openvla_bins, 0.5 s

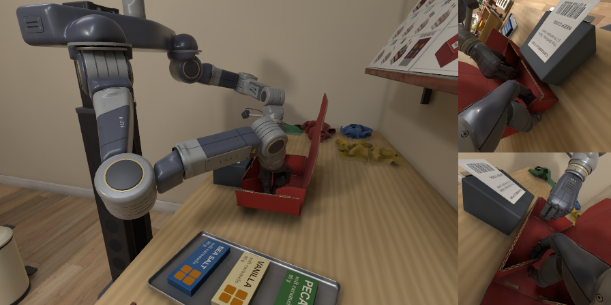R 117 119 735, 1 94 35, 38 -33 86, 15, tips 14 33 122, 23 62 124, 6 65 124, -10 40 64, -21 39 58. L 157 45 888, 27 85 45, 31 -52 80, 4, tips 16 -35 123, 22 -55 123, 6 -54 122, -11 -45 58, -21 -42 51. Base. Camera 378, -1 -94 -34

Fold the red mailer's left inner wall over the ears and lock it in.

134 114 126 128 123 125 63 128 128 128 128 128 128 128 128 128 128 128 128 128 128 128 128 127 128 111 127 129 0 128 127 127 128 127 129 129 126 129 128 128 128 128 128 128 128 128 128
